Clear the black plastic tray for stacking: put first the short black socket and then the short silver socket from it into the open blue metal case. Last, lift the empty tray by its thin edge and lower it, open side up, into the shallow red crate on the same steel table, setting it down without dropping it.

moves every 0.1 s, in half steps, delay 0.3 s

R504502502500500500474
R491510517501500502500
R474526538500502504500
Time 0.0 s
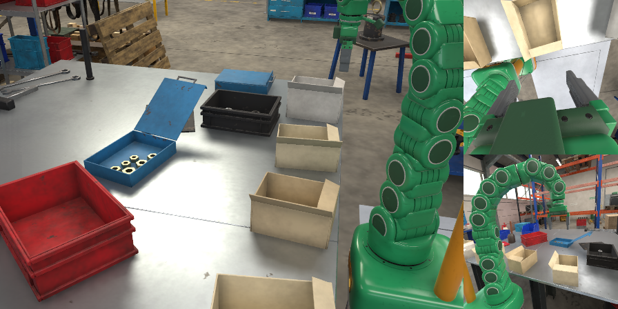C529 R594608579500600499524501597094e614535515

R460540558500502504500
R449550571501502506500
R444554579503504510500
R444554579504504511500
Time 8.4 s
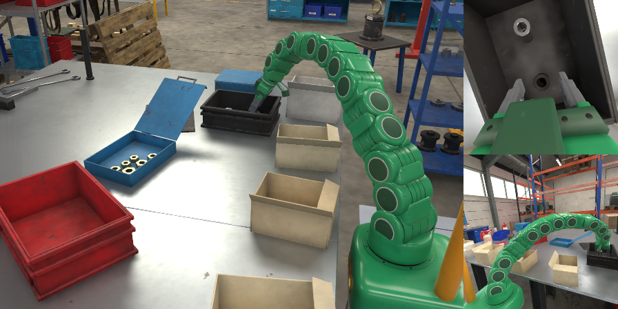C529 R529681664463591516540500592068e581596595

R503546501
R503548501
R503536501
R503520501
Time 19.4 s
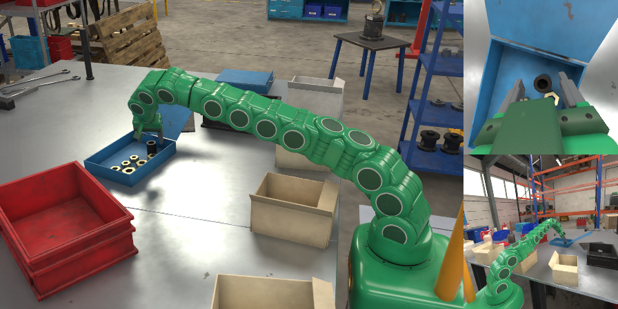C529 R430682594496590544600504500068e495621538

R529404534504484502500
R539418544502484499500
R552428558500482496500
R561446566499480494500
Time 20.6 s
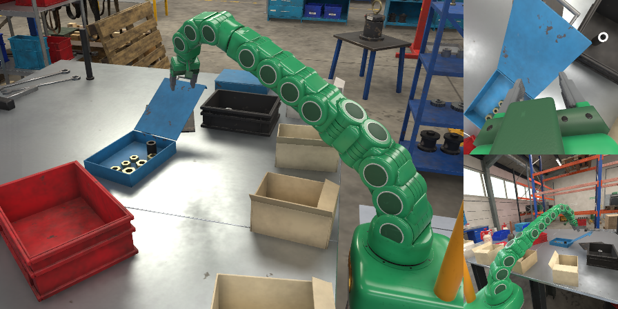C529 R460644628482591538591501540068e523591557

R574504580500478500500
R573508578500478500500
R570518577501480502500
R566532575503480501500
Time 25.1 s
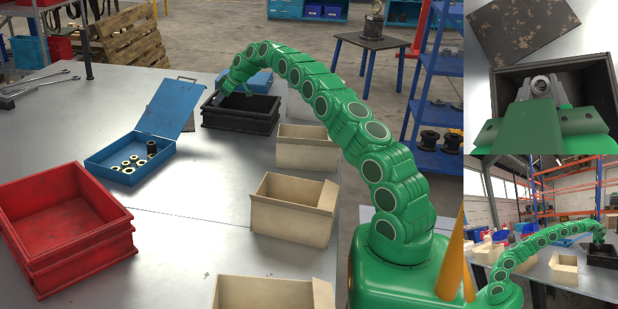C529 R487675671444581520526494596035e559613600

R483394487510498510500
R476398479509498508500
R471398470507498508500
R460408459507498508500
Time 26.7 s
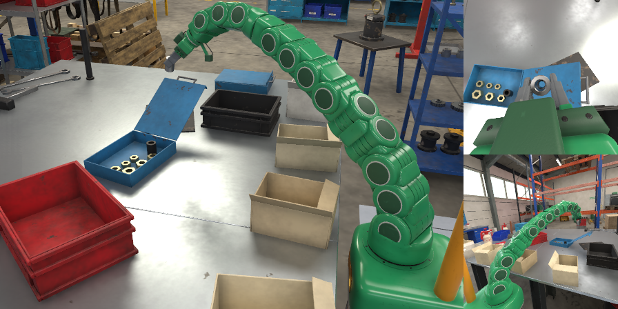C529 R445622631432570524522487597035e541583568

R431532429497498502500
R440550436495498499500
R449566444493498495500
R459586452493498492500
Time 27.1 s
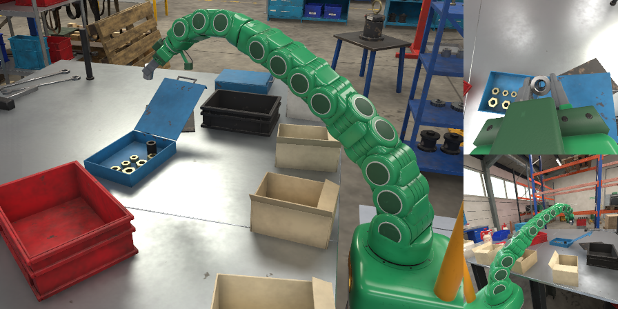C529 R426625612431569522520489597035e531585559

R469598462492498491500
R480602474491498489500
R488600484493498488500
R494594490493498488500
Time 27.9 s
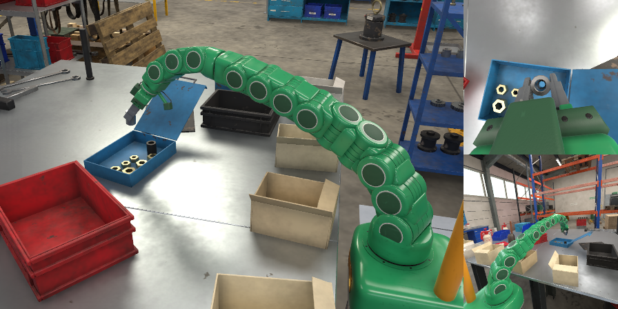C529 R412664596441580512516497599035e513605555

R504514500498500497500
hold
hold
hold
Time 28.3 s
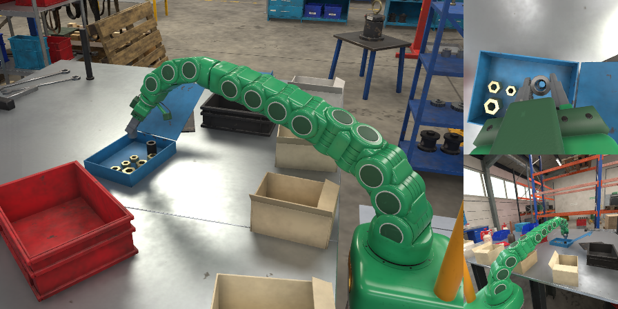C529 R412674595446584509516499599035e509614557

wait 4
R503518505
R503542510
R503552510499500498500
R506552506
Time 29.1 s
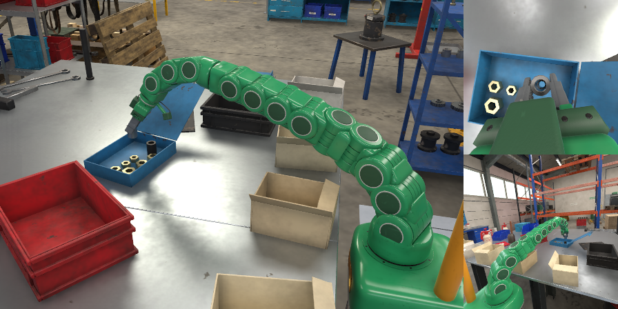C529 R412674595447584509516499599035e509614557

R505546501
R505538501
R504526502
R503518501
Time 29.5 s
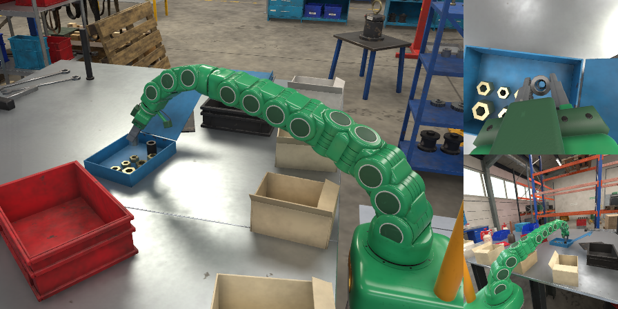C529 R412684597447585509516499599035e508619558

R503510501
hold
hold
R501500502499500498529
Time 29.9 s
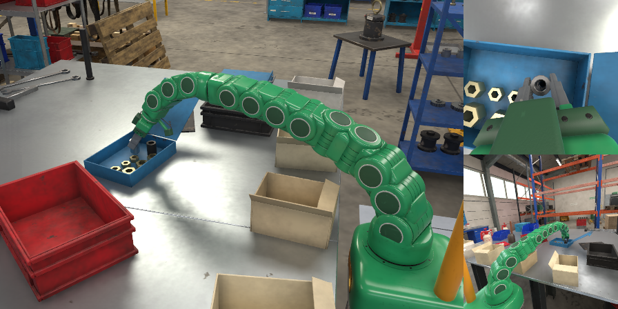C529 R412691597447585509516499599035e508622558

hold
R503502501
hold
hold
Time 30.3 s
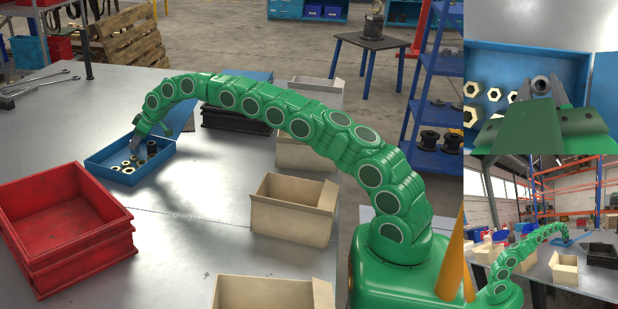C529 R412691597448585509516500599043e507623559

hold
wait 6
R504468502
R504432502
R510408506500508500500
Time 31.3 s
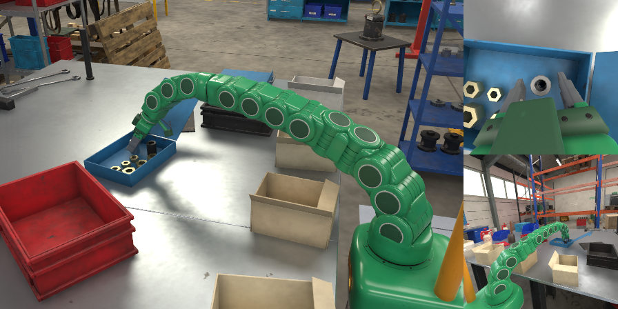C529 R412692596448585509516500599064e507623559

R522404510499516498500
R544408521499520494500
R567422533496524489500
R586446540495528487500
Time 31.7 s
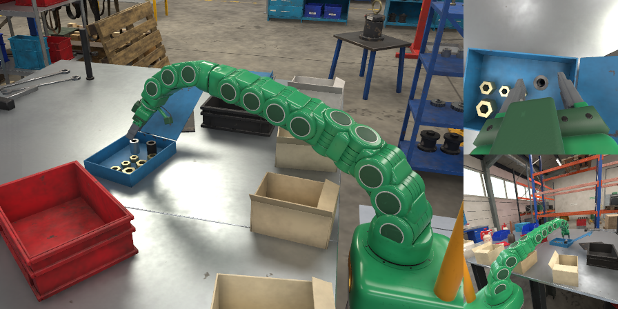C529 R414676597449585511520500598064e509616558

R595462544495530487500
R598478545492532486500
R596492546492534486500
R595496544492534486500
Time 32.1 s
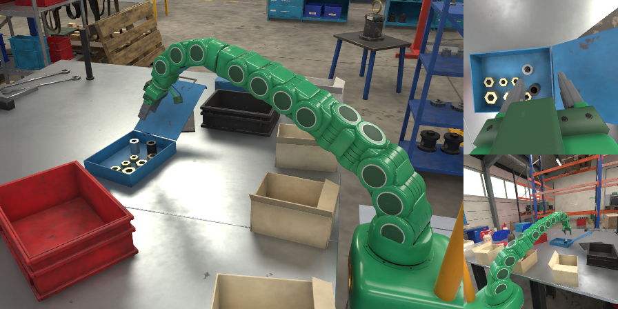C529 R429661604457589518539500592064e515602556

R593502541490532487500
R590506540490532487500
R585504539491532489500
R585502539490534490500
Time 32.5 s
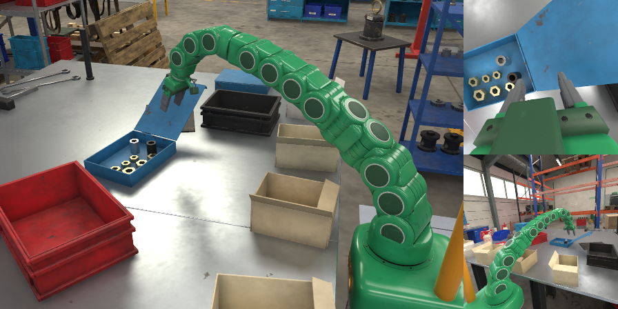C529 R449659614470593521560501580064e523593557

R587504538488534491500
R584502537488532491500
R584502537488532491500
R584502537489532493500
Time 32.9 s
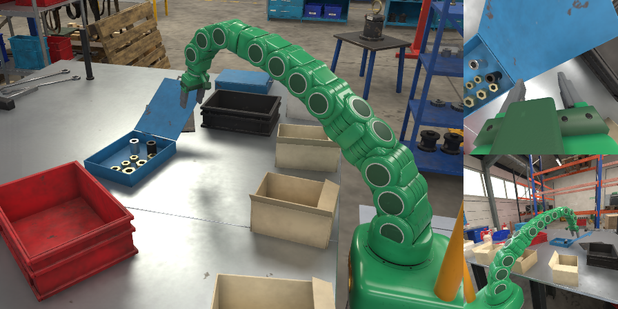C529 R468659622482596520578501563064e530589562

R582502538489534493500
R584502537487534494500
R586504536485532495500
R587504538486532496500
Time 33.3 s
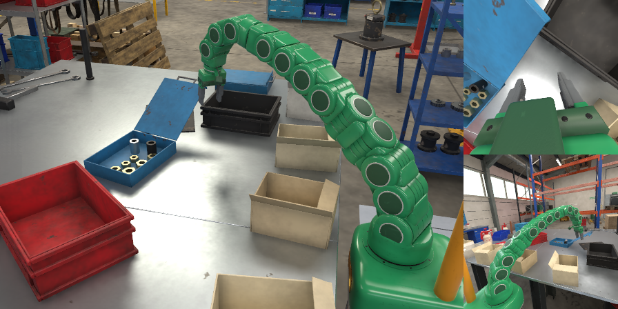C529 R485659629491598515591501542064e537588568

R587506535486532496500
R589504538486532496500e541518550
R590504540487532498500e542520552
R596506542487532501500
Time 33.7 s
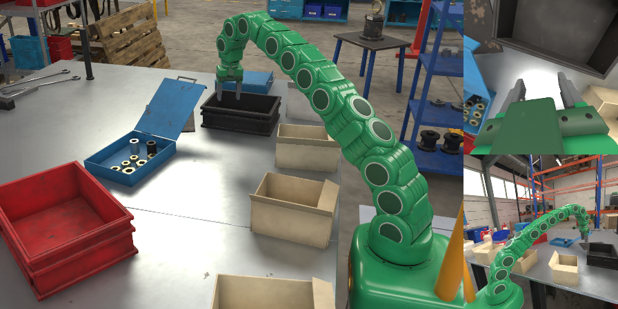C529 R501659636497600508598502521064e545589576

R598508542488530503500
R602510545489530502500
R595514544492526502500
R585524539494522501500e554518541
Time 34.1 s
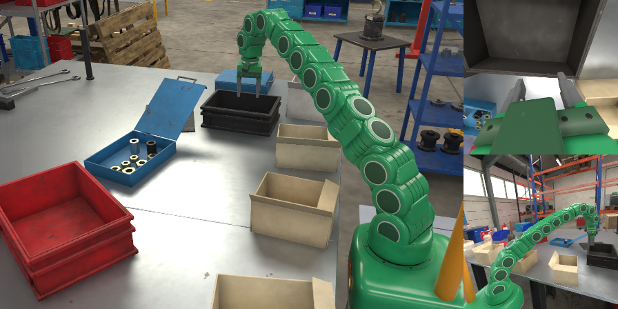C529 R523660645498600497600502494064e556591586

R574534531494516501500e548520539
R553542524493510500500e528530532
R532544516493506500500
R515530505
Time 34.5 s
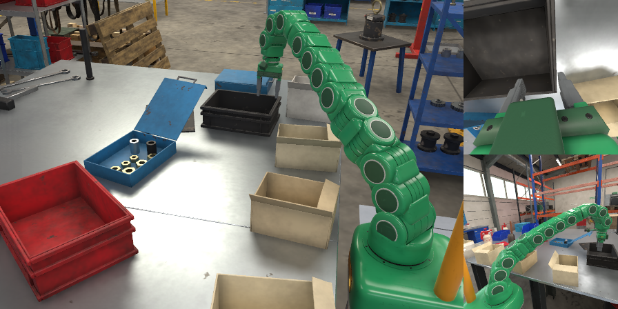C529 R543664654495600492597503475064e569595595

R508512502
hold
hold
R505524501499500498486
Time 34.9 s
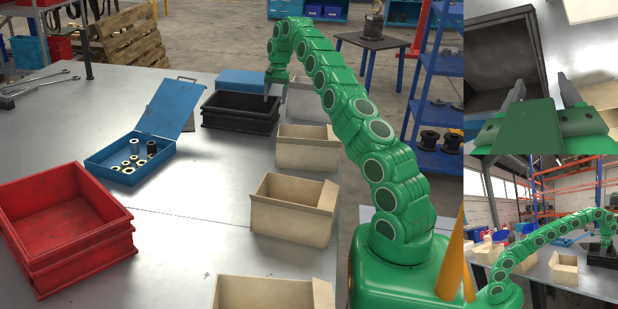C529 R549671656495599488596502471064e574600600

R507546500
R505554501497500499500
R503552501
R502546499
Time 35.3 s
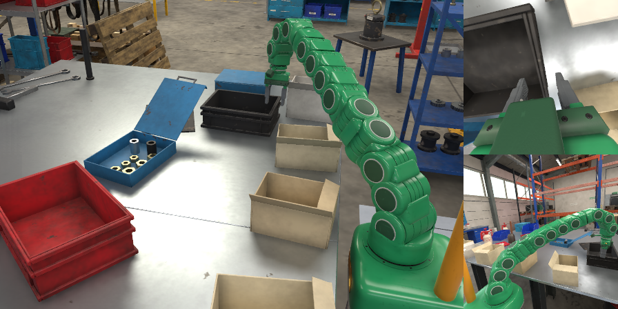C529 R549673656495599488596501471056e574601601

R503534501
R502518503
R503506501
hold
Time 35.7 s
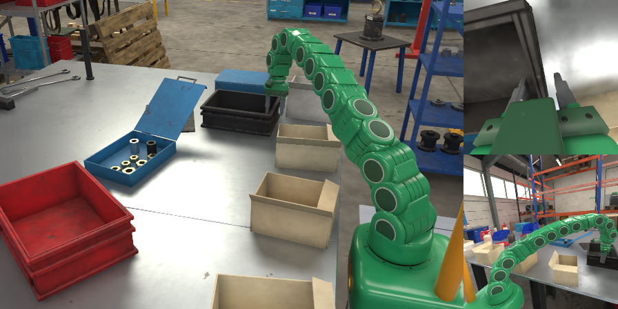C529 R549685656496599487596500471050e574605602

hold
R503502501500500500460
R503502501500500500460
R501502502500500500460
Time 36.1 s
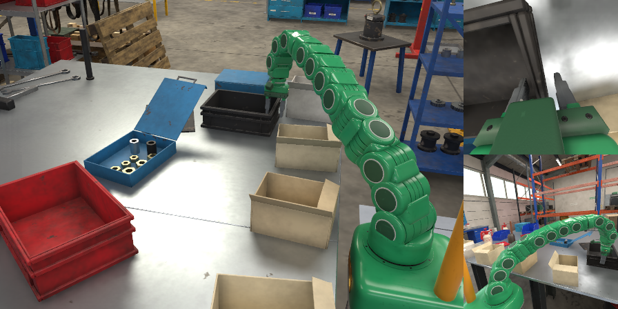C529 R549686656496599487596500471050e574606602

R501502502500500500469
hold
hold
R503498501
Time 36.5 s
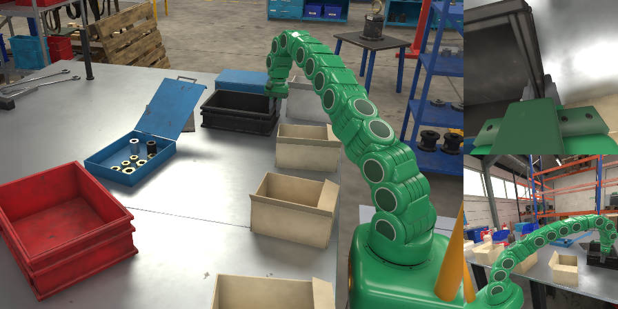C529 R549686656496599487596500471018e574606602

R501482502501500506500
R498464501504500514500
R490454490506500522500
R483458475507502524500
R482468462506504522500
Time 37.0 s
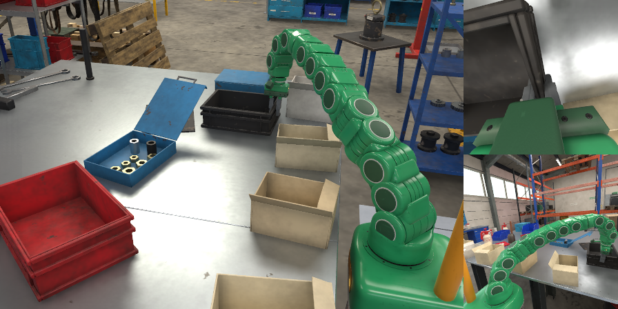C529 R549684656494599487596502471018e574605602

R491476452504504514500
R516480460
R542486473501504509500
R554482485501506509500
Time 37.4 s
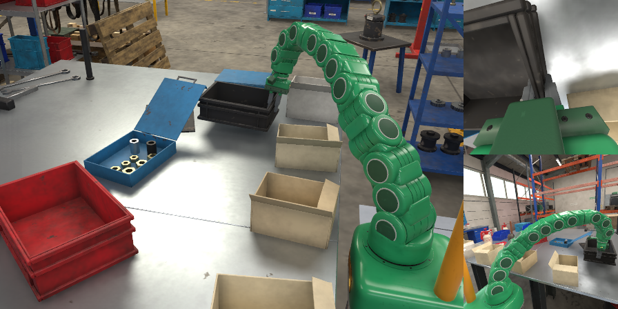C529 R546677650483598491594514469018e581594595

R552478486
R540462493
R522448499
R510438501
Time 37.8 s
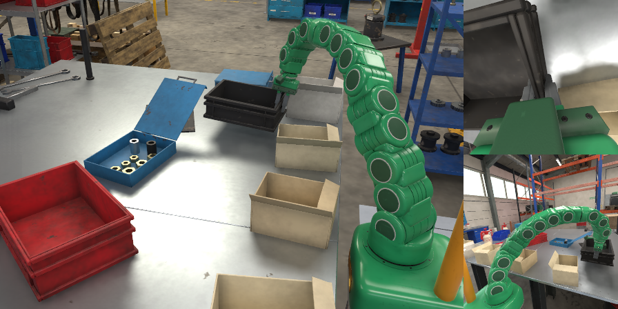C529 R554674643482598492593514467018e590586589

R502436503504502507500
R499438503
R499446503
R500466504
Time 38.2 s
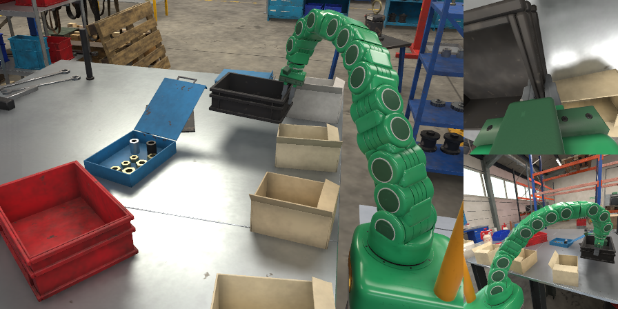C529 R559665642482598491593514467018e594581587

hold
hold
hold
hold
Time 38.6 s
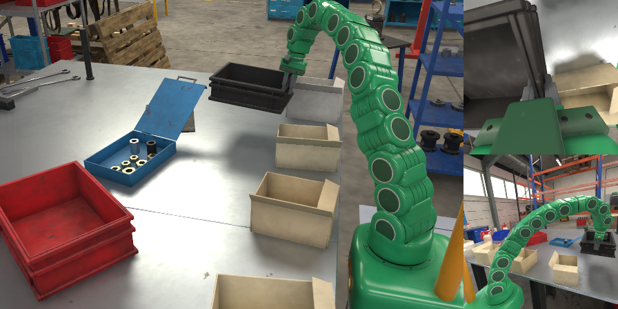C529 R558655642482598492593514466018e594577585

hold
hold
R502498503
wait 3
R501474497
R498454489
R491446468502502508500
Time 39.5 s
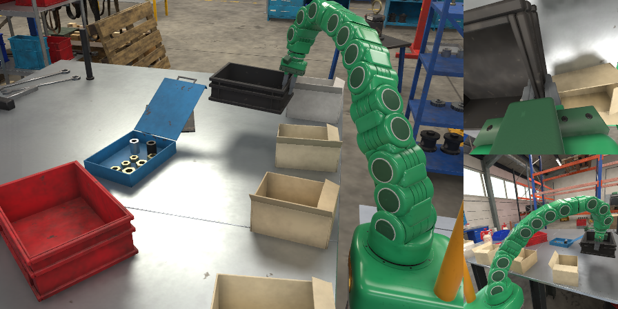C529 R558655642482598492593514466018e594577585

R487448445501504506500
R483452422501504506500
R478458411
R477470400500502507500
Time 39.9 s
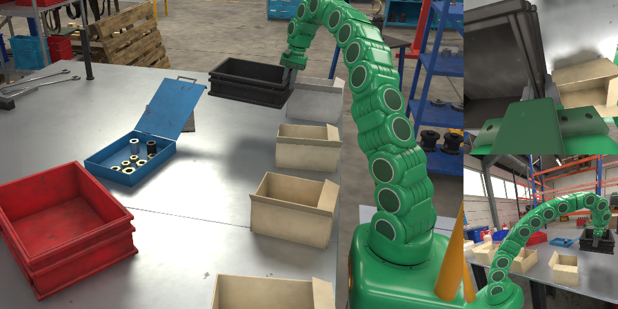C529 R558649640482598492593514467018e594572581

R478478397500504507500
R475488397501506509500
R473492393498506508500
R469494395498504508500
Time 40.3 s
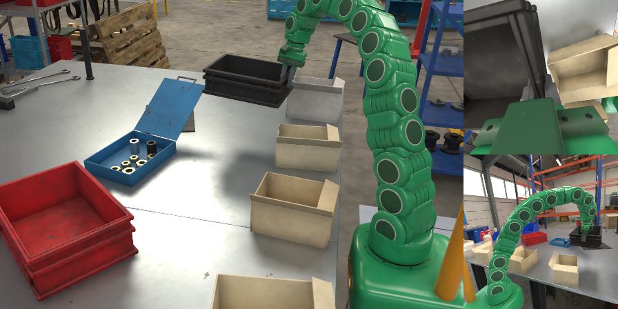C529 R553640619482598492592514464018e597560565

R469494398500504507500
R464494398500506507500e492478422
R461496400500506507500
R457496402500506507500
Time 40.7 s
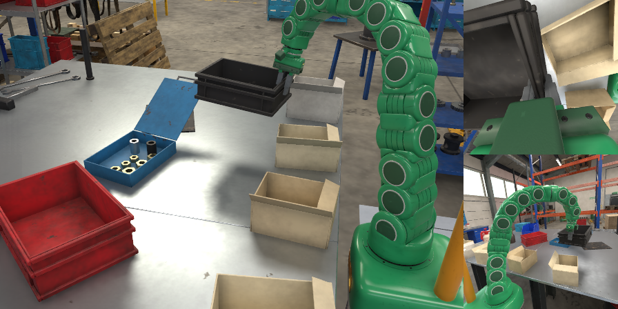C529 R547639596481598493590514459018e598553548

R453494403500506507500
R450496406498506508500
R448502406500506507500
R445504405500506507500
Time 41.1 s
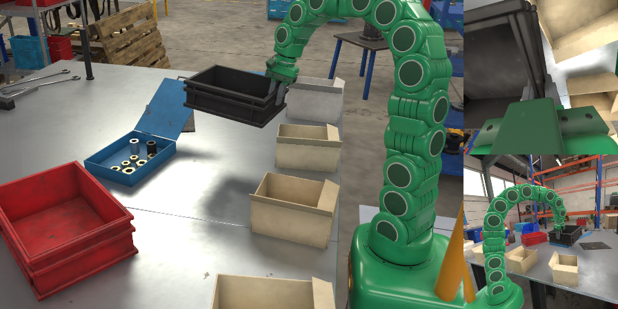C529 R539639576480598493588514455018e594548530

R444500408500506507500
R440500412501508509500
R437502412501508509500
R438504409500506507500
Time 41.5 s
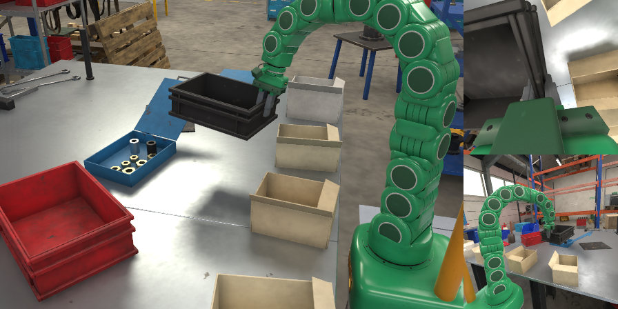C529 R528640555480598493585514449018e588547515

R437504412501506506500
R435504415501508506500
R435504415500508507500
R432504415501506509500
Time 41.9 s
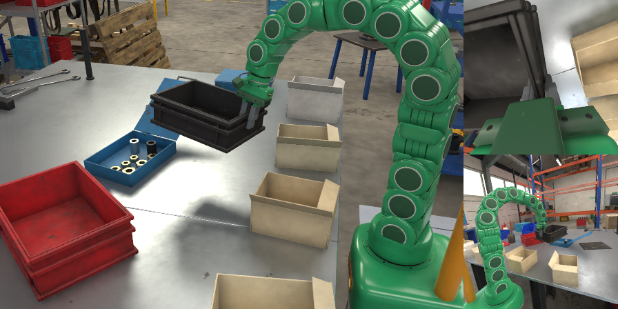C529 R513641533478597493581514443018e579547501

R430502418502506508500
R428502419502506508500
R426502420501508509500
R424502421501508509500
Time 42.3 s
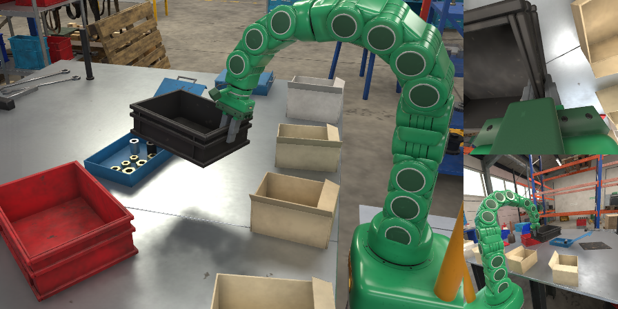C529 R499642514477597493577514438018e569550487

R424504424502506508500
R420504426502506508500
R418502427502508508500
R418500430502508508500
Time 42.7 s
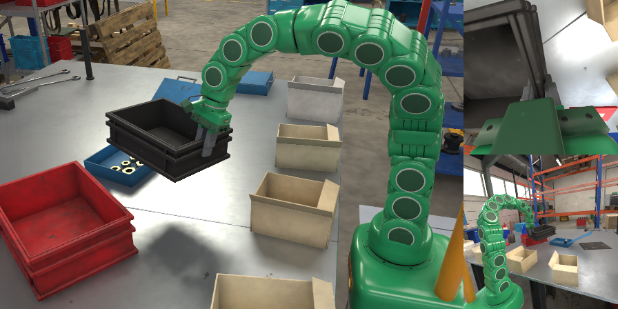C529 R482644496476597494574514434018e558554475

R413498433502506508500
R410496437502506508500
R410498441501508509500
R414500448501508509500
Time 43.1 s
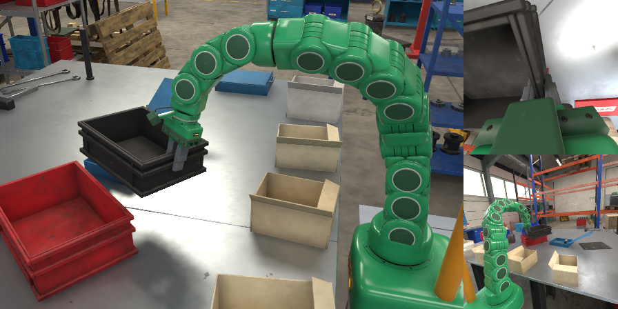C529 R465645480476597495570514430018e545561467

R417498453
R425496458502504508500
R433500465502506508500
R438498469e444542507
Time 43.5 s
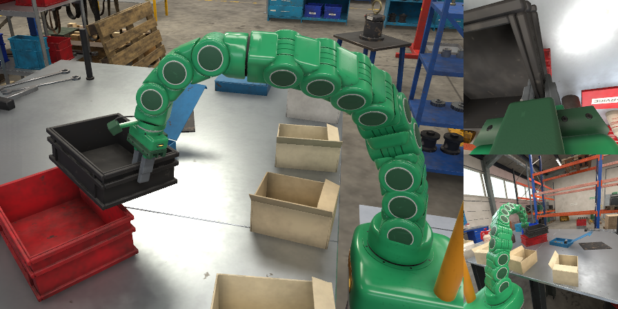C529 R445645467475597495567514427018e530569466

R442500467501502506500e441538502
R443500469501502506500e440540496
R445498472502504508500e445540485
R448500475e446542478
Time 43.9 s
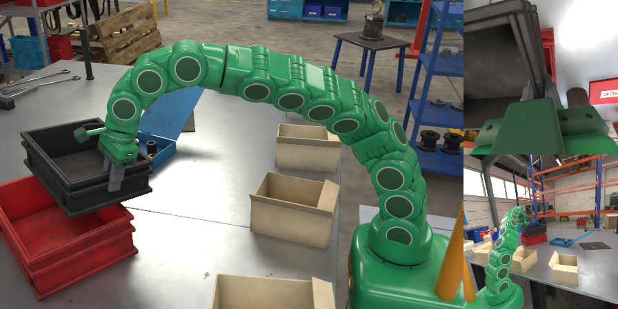C529 R430645458474596496565514425018e516578470

R454502476e451542475
R461502481504500507500e460540475
R479506491e476528479
R492496498e495510487
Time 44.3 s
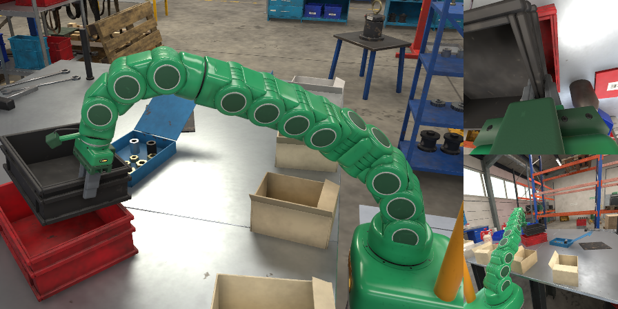C529 R418646451474596496563514423018e503587469

hold
hold
R501516502504500500500e492514486
R497536502506500494500e479528480
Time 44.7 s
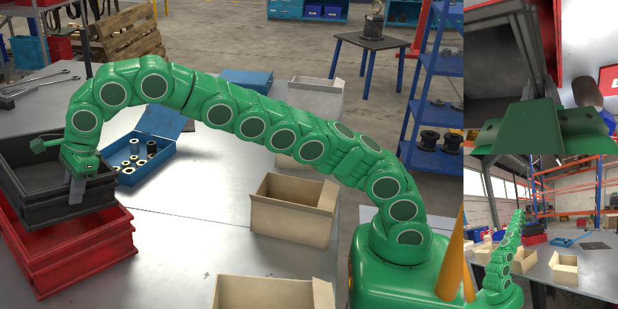C529 R412647448473596495563514423018e496592466

R497548502506500494500e475536480
R498550504506500494500e477538481
R498546504503500494500e477542484
R497548499503500494500e476546482
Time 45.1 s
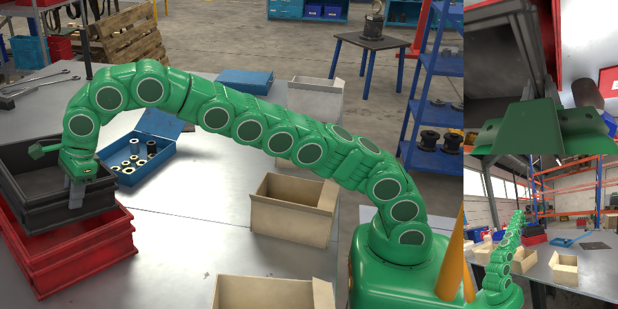C529 R411651448477597495563511423018e494596465

R498550501504498495500e480540482
R501548502502500496500
R502544499502500499500
R503544501502500499500
